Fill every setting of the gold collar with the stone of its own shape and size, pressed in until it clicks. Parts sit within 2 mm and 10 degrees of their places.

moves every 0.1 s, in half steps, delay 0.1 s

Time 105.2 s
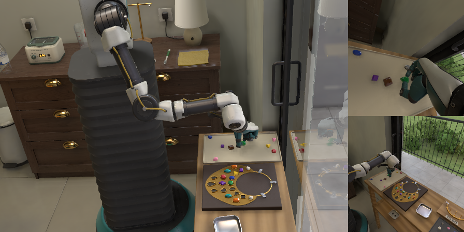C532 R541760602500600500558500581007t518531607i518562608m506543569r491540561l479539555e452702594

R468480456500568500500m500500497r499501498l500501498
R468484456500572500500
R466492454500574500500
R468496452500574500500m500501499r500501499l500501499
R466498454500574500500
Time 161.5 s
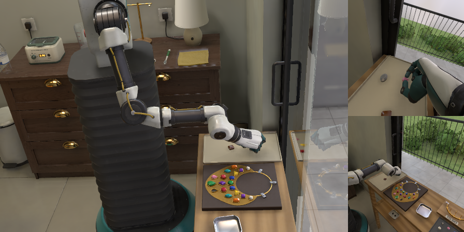C532 R549761598514591539599486495002t518534606i519558608m507544565r490542558l479541552e440704591

R434502466502434500500
R442504472500440500500
R458504478500454500500
R476510490502474500500
R488516496500488500500
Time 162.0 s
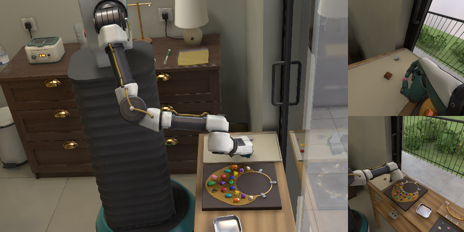C532 R534762591494591542590486542002t518534606i519558608m507544565r490542558l479541552e444694578

R494516500500496502500
hold
hold
R500498502
hold
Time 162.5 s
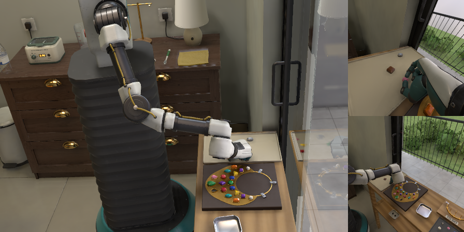C532 R533765590492591542587486547002t518534606i519558608m507544565r490542558l479541552e447694579

hold
Rt500502499i500497499
Rt500501500i500499500
Rt500499500i500501500
Rt500496501i500504500
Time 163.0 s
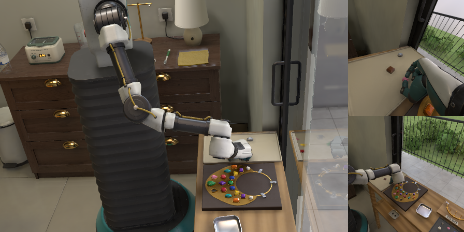C532 R533765590492591542587486547002t518534606i518558609m507544565r490542558l479541552e447694579

Rt500495502i500505500
Rt500498500i500505500m500500502r500500501l500500501
Rm500499504r500499503
Rt500500499l500499502
R498492502i499500499m500500504r500499503l500500502
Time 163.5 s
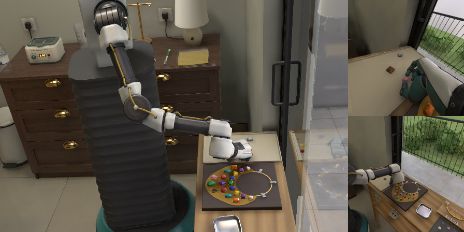C532 R533765590492591542587486547008t518531607i519564608m507544566r490541559l478541553e447695579

R498482502m500500504r500499503l500500503
R500472502500504500500m500500504r500499503l500500503
R498476502498518500500m500500503r500500502l500500502
R496488502496534500500m500500502r500500502l500500502
R494496502492550500500m500500502r500500502
